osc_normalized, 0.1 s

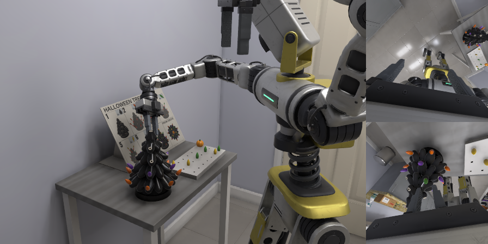R 432 -331 206, -4 63 -78, -72 -56 -42, 26. L 281 195 591, 0 0 -100, 0 -100 0, 110. Base. Camera 480 864 669, -13 -93 -34, -99 14 0

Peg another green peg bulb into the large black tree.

[-0.088, -0.058, 0.003, -0.076, -0.013, -0.001, 0.52, 0.000, 0.000, 0.000, 0.000, 0.000, 0.000, -1.00, 0.000, 0.000, 0.000]
